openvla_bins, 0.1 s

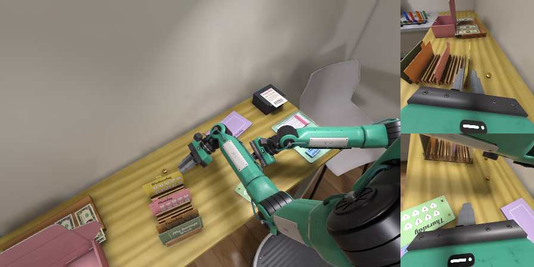R 179 123 1036, -72 52 46, -42 -85 31, 0. L -74 139 1003, -75 65 13, -38 -59 71, 18. Base. Camera 983, -6 -60 -80

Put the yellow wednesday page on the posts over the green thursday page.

128 128 128 128 128 128 0 124 133 130 128 128 128 41 128 128 128
